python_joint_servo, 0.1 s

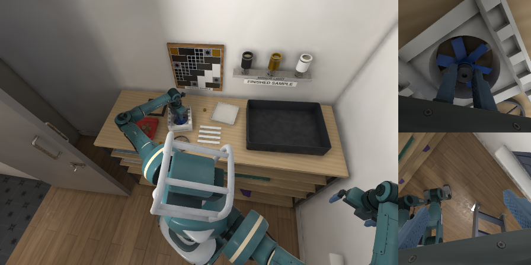R joints -2 116 18 99 118 -100 16, 361 -441 283, 0 0 -100, 0 -100 0, 110. L joints 51 87 -53 101 -93 88 -166, 380 486 58, 0 0 -100, 0 -100 0, 22. Torso joints 376. Base. Camera -67 -175 1055, 37 41 -84, 66 -75 -7
right.servo_j([-0.036, 2.022, 0.309, 1.727, 2.065, -1.740, 0.280])
right.gripper.move(0.110)
left.servo_j([0.883, 1.513, -0.931, 1.762, -1.617, 1.531, -2.902])
left.gripper.move(0.022)
torso.move(0.376)
base.move(0.000, 0.000, 0.000)

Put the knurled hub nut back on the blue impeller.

right.servo_j([-0.037, 2.023, 0.310, 1.727, 2.066, -1.740, 0.280])
left.servo_j([0.883, 1.511, -0.932, 1.761, -1.620, 1.532, -2.899])
left.gripper.move(0.000)
